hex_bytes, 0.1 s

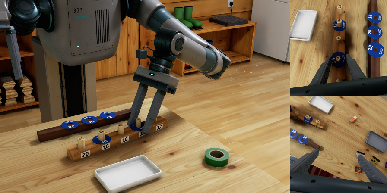R -377 330 870, 22 90 -37, -64 -15 -75, 128. L -13 506 953, -33 87 -35, -73 0 69, 49. Camera 534, 0 40 92, 100 -1 0

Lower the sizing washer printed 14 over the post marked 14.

8008008008008008000008058067FE80080080070D
